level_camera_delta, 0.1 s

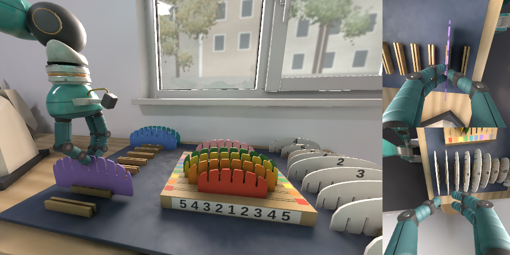R 359 -44 139, 1 100 7, 20 -7 98, 19, tips 0 -19 145, 12 18 147, -12 18 147. L -219 120 272, 2 100 6, -19 6 -98, 0, tips 0 9 145, 12 -7 146, -12 -7 146. Base. Head 12 12. Camera 220, 0 21 98, 100 0 0

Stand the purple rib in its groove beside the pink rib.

R500500500500500500501t500500501i500500500m500500500 L500465500t500493497i500505498m500505498 B500500500
